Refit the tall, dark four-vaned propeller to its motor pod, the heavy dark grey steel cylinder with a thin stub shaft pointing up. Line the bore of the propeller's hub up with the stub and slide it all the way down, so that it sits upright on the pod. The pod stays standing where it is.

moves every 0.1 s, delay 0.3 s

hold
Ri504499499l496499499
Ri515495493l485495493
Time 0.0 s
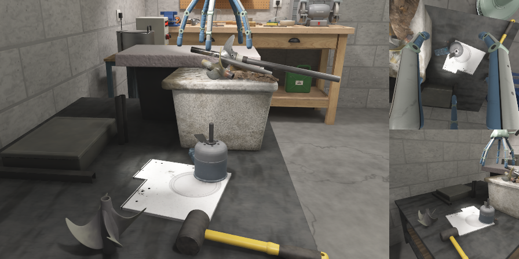C521 R515526492500600500423500436182t500400692i595469692m559581692r441581692l405469692e554438459

Ri527491486l473491486
Ri530490483l470490483
Ri526491482l474491482
Ri517494486l483494486
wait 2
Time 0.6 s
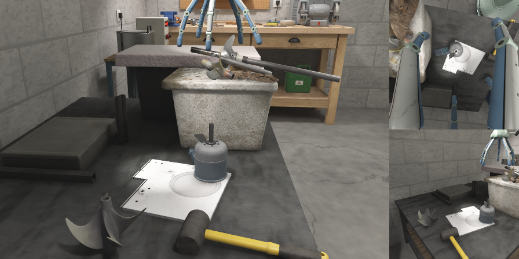C521 R515526492500600500423500436182t500400691i629458674m559581692r441581692l371458674e554438459

R499501498
R494504491500498501500t500506500m497495500r503495500
R488509482501495501500t500512500m493491500r507491500
R481514471502492502500t500511500m493491500r507491500
R477517463502491503500t500509500m494491500r506491500
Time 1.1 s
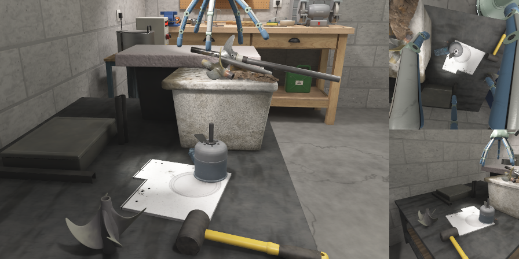C521 R514526491500600500423500436182t500400692i638455665m559581692r441581692l362455665e554438459

R474519458502490504500t500506500m494491500r506491500
R472520457502489504500t500505500m494491500r506491500
R472522456501488504500t500506500m494491500r506491500
R472522455501488504500t500507500m494491500r506491500
R471521455502488504500t500508500m494491500r506491500
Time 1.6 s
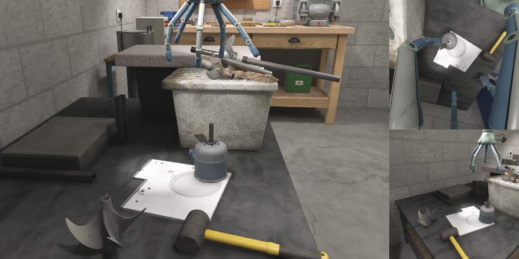C521 R503535474495600503434499425152t500416692i638455665m548565692r452565692l362455665e548436448

R471521455502489504500t500508500m493491500r507491500
R472522455502489504500t500508500m493491500r507491500
R472522456501489504500t500508500m493491500r507491500
R473523455501488504500t500509500m493491500r507491500
R472523457502488505500t500509500m493491500r507491500
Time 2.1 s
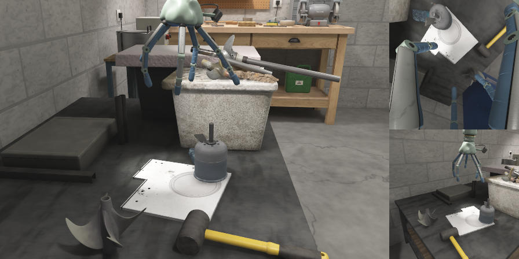C521 R487546450488599504452498412121t500428692i638455665m538552692r462552692l362455665e539442432

R472525457502488505500t500509500m493490500r507490500
R473528458501489504500t500509500m493490500r507490500
R474531459501489504500t500509500m493490500r507490500
R475533461502488504500t500512500m493490500r507490500
R476536464502489505500t500512500m493490500r507490500
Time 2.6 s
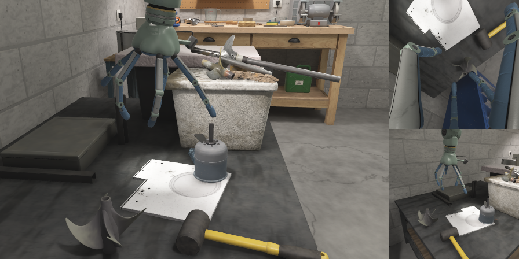C521 R472559427481598504472499404088t500442692i638455665m527537692r473537692l362455665e532453418

R479540467501491504500t500512500m497495500r503495500
R482536474500494503500t500513500m497497500r503497500
R486532481t500513500
R491523488t500505498i500500501m496495498r504494498l500500501
R496516493t500518494i497501503m489485494r511485494l503501503
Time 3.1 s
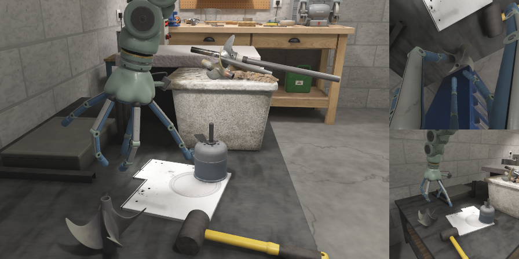C521 R459578408476597502490500400054t500460692i638455665m518524692r482524692l362455665e524474409

R497507498t500505499i499500501m498497499r502498499l501500501
Rt500514497i495502505m495493498r505494498l505502505
Rt500492504i502499498m507509504r493509504l498499498
Rm505507502
Rt500491503
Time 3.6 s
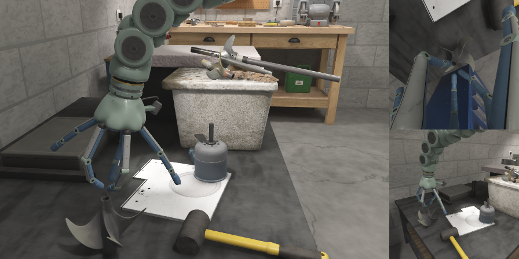C521 R455587403475597502491500400028t500478689i637456667m511516689r488516689l363456667e522487405

R500501500i505498495r498503500l495498495
R499506500i503499497l495498495e497501497
R497512501i503499497e495507496
R496517502i505498495l495498495e495512495
R497519501t500501500i505498495l497499497e496514495
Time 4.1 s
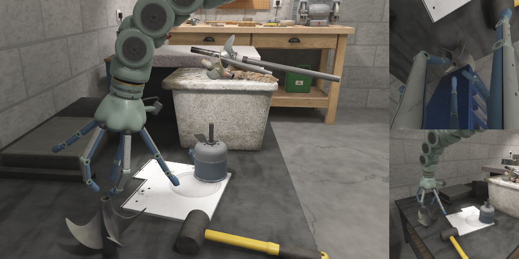C521 R455588403475597502491500400044t500472692i635456669m516523691r484523691l365456669e521487405

R497517501t500510497i503499497m496494498r505494498l498499498e496513494
R498517500t500502500i503499497m499498500r501498500l498499498e496513493
R498509501t500509497i502499498m495494498r505494498l499500498e498505495
R500505500t500496501i505498495m501502501r499502501l497499497e499501496
Rt500497501i505498495l496499496e500499498
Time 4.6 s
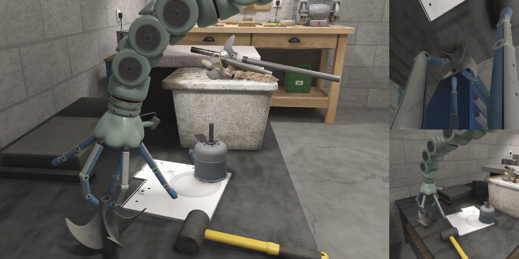C521 R454596404475597502491499400036t500477690i634457670m515520690r485520690l365456669e519493403

R500501500l495498495
Ri505498495l495498495
Rt500503500i503499497m498498500r502498500l496499496
Rt500509500m495493500r505493500
Rt500512500m494491500r507491500
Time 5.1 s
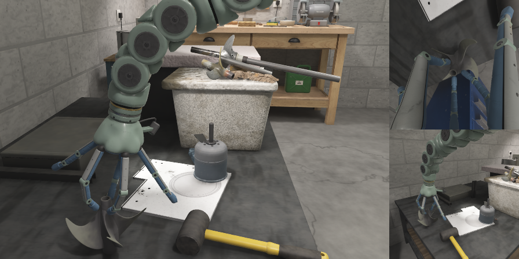C521 R453598404474597502491500400039t500474691i635456668m515521691r485521691l366456669e518495402

Rt500504500m499498500r501498500
Rt500514494i501500499m492490495r508490495l498499498
Rt500530484i497501502m483477487r516477487l502501502
Rt500545472i493502506m475466478r525466478l506502505
Rt500544472i492503507m475466478r525466477l509503507
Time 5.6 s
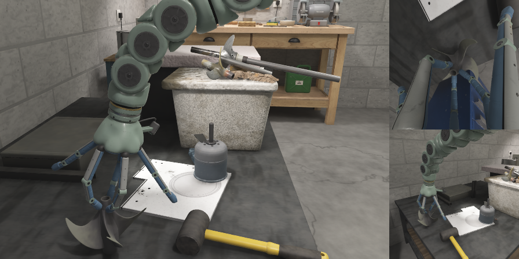C521 R453598404474597502491500400023t500483691i635456669m511515691r489515691l366456669e518495402

Rt500544473i494502504r525466478l509503507
Rt500543474i495502503l509503507
Ri497501502l510503506
Rr525466477l507502505
hold
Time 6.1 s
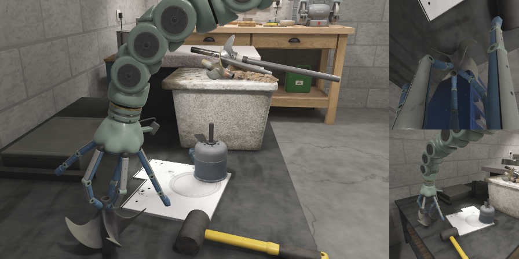C521 R453598404474597502491500400017t500487689i620461681m509513690r491513690l376460678e518495402

Ri504499497l506502503
R501495501l502501501
R502489502
R502478504m475467478l504501502
R504470506m475467478r525466477l504501502
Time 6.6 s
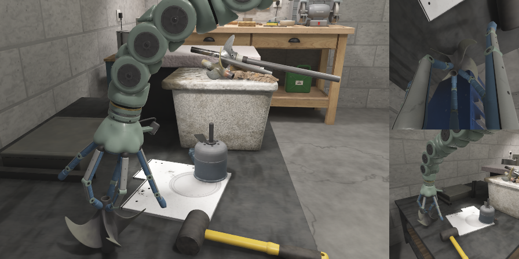C521 R453598404474597502491500400017t500487689i615463684m509513690r491513690l387463685e518495402

R505461508500503500500
R506452509500507499500m475467478l503501501
R509448512500509498500
R512447516499509498500t500542475m475467478l504501501
R515450521499509498500m475467478l504501502
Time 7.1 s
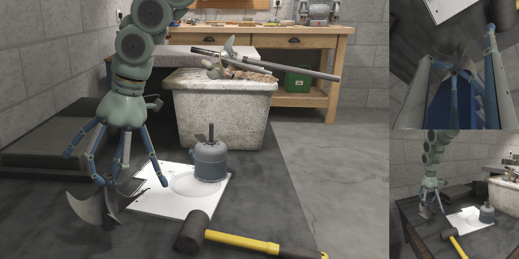C521 R455583407474596503488500401017t500487689i613463685m509513690r491513690l390464686e519480403

R518453526500509498500
R520458531500510498500
R524464536499510498500m474467478r526466477l502501500
R527472541499510498500m474467478
R529479543500510498500m474467478
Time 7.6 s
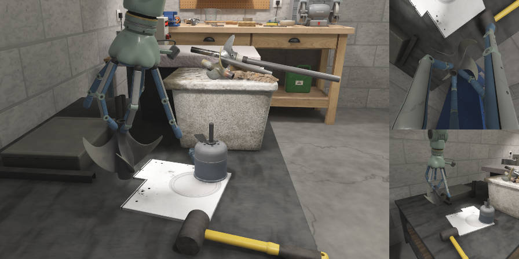C521 R463557418476597507472500404017t500487689i613463685m509512690r491513690l396466689e524454406

R531487545500510498500m474467478r526466477
R531492547500509499500m474467478r526466477
R533496547499509498500m474467478r526466477
R533498546499510498500m474467478r526466477
R532500546500510498500m474467478r526466477
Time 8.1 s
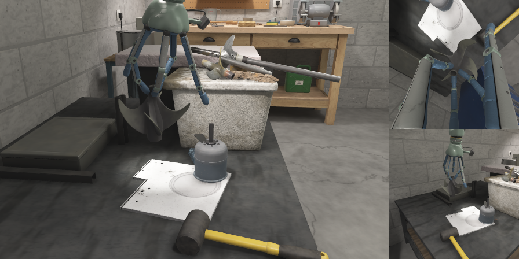C521 R480546443479597510454499411017t500487689i613463685m509512690r491513690l398467689e536438420

R532501546500510498500m474467478r526466477
R532501547500509498500m474467478r526466477
R532502547500509499500m474468478r526466477
R531503543500508499500m474468478r526466477
R527505538501505499500m474468478r526466477
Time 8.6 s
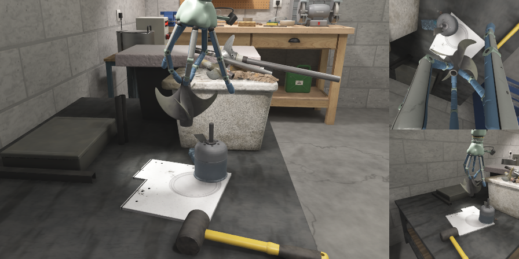C521 R496546465483598511440499420017t500487689i613463685m509512690r491513690l398467689e543436433

R522507531m474468478r526466477
R517509524m474468478r526466477
R511508516t500541476m473468478r526466477
R505506508m473468477r526465476
R502503503m473468477r526465476
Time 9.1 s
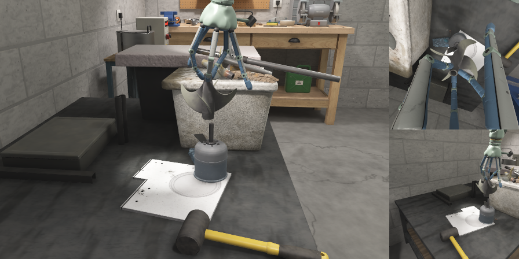C521 R510548485485598513433499426017t500487689i613463685m509512690r491513690l398467689e553437448

Rm473468477r526466476
R500500500m473468478r526466477
Rm473468478r526466477
Rm473468477r526465476
Rm473468477r526465476
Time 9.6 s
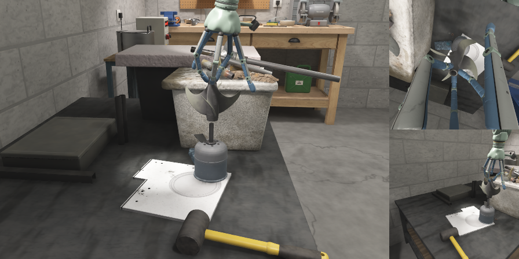C521 R513551488486598513433500426017t500487689i613463685m509512690r491513690l398467689e554440452

Rm473468477r526465476
Rm473468477r526465476
R499501499m473468477r526465476
R499503499m473468477r526465476
R499504499m473468477r526465476
R499503500m473468477r526465476
Rm473468477r526465476
R500501500m473468477r526465476
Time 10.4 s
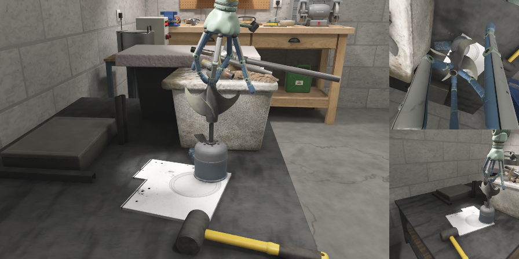C521 R512552488486598513433500426017t500487689i613463685m509512690r491513690l398467689e554440452

R500502499m473468477r526465476
R500503500m473468477r527465476
R500503500m472468477r527465475
R500503500m472468477r527465475
Rm472468477r527465475
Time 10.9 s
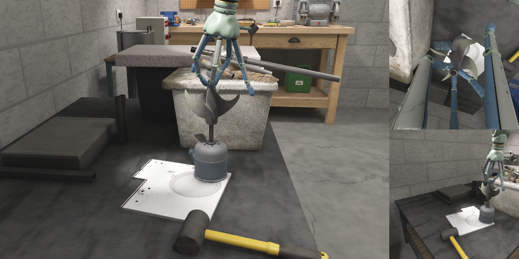C521 R512554488486598513433500426017t500487689i613463685m509512690r491513690l398467689e553442452

Rt500541477m472468477r527465476
Rm472468477r527465476
Rm472468477r527465476
Rm472468477r527465475
R501503500m472468477r527465475
R502505500m472468477r527465475
R502506501m472468477r527465476
R503508501m472468477r527465476
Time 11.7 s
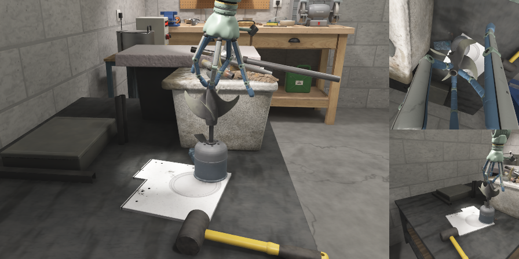C521 R512554488485598513433500426017t500487689i613463685m509512690r491513690l398467689e553442452

R503511500m472469478r527465476
R502514499m472469478r527465476
R501516499m472469478r527465476
R501517499m472469478r527465476
R502517499m472469478r527465476
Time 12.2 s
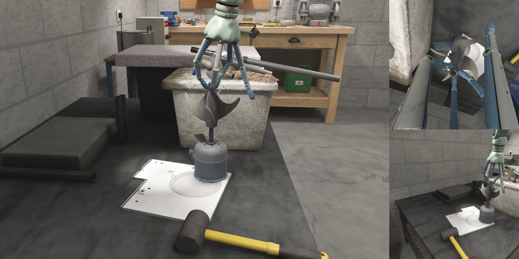C521 R513556488485598514433500426017t500487689i613463686m509512689r491513690l398467689e553443453

R502517499m472469478r527465476
R501517500i506498496m472469478r527465476
R501518500m472469478r527465476
R501518499m472469478r527465476
R501518499m472469478r527465476
